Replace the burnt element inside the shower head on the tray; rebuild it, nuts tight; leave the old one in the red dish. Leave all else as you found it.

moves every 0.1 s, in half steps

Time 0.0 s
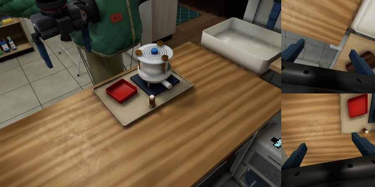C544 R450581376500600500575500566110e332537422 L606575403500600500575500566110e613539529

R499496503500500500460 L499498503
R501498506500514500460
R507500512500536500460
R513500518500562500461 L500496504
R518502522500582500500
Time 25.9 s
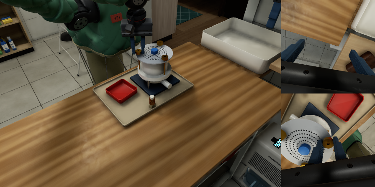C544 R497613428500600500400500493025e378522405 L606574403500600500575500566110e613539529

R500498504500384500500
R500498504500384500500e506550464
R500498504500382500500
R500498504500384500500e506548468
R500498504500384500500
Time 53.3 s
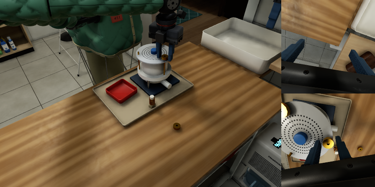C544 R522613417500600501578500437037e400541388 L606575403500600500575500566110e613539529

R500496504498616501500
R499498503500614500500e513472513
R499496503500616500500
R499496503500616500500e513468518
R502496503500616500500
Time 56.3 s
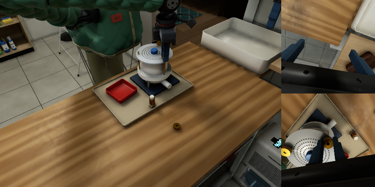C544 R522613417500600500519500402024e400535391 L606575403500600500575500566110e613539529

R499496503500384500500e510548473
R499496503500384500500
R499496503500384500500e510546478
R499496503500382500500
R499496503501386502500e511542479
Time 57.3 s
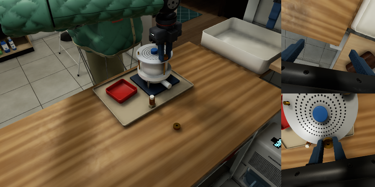C544 R522613417500600500575500566024e401552383 L606575403500600500575500566110e613539529

R499490503500386500500e511534487
R500488504500402500500e513526490
R500494504500444500500
hold
hold
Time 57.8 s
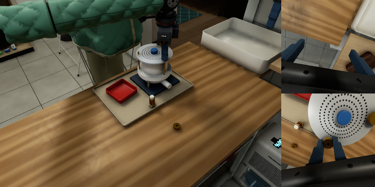C544 R522612417501600500519500598024e401557381 L606574404500600500575500566110e613539529

hold
R499496503
hold
hold
R499496503
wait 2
R501488502
R501476502498504501500e510474508
R499464503498526501500e504432526
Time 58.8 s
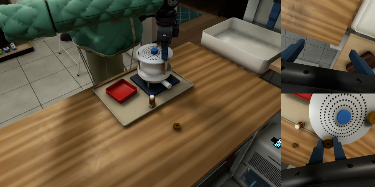C544 R522610417500600500521500598024e401555382 L606575403500600500575500566110e613539529

R500458504500552500500e502418534
R501460502500580500500e503436528
R504466495500600500500e510458520
R513468483500610500500e515462517
R521468473500610500500e522462517
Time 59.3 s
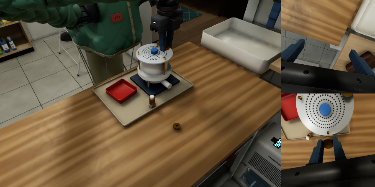C544 R523601415500600500581500559024e400537389 L606575404500600500575500566110e613539529

R528472462500612500500e529464517
R531482458500612500500e533480508
R532496460498610501500e536490502
R530514461497610499500e539488502
R527534463497612499500e541486506
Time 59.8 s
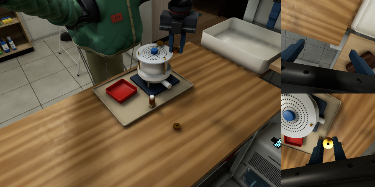C544 R531599404500600500592500462024e405530393 L606575403500600500575500566110e613539529

R524548467499610498500e543486505
R520564471500610500500e546490503
R517576478500612500500e550492502
R511582484500610500500e550496502
R510584489497608499500e550502498
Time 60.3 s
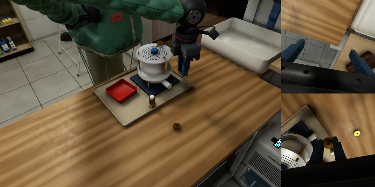C544 R536618396500600501517501401024e414526395 L606575403500600500575500566110e613539529

R508584493497592499500e541534480
R504584495500572500500e532558464
R501584497500542500500e529560464
R500576500e533548473
R500564504
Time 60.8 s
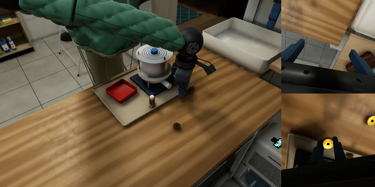C544 R537640394500600500464500407024e420535390 L606575403500600500575500566110e613539529

R500550504
R499534503
R499526503
R499518503
R501512502
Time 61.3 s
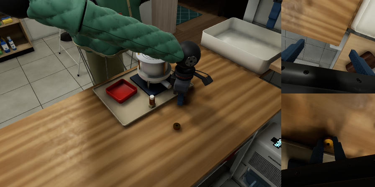C544 R537650395500600500464500407024e424538388 L606575403500600500575500566110e613539529

hold
hold
R499498503
hold
R499498503500500500523
hold
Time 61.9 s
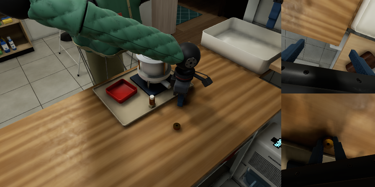C544 R537651395500600500465500407036e424538388 L606575403500600500575500566110e613539529

hold
hold
R499494503
R499478503
R499456503500502500500e500500500
R500426504500512500500e492486507
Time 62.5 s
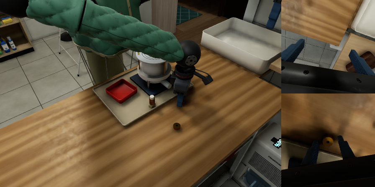C544 R537648395500600500464500407047e422537389 L606575403500600500575500566110e613539529

R499406505500524500500e490470515
R497390511500538500500e483474515
R494382518500552500500e477480512
R490384530500566500500e482470520
R488386542500578500500e483470518
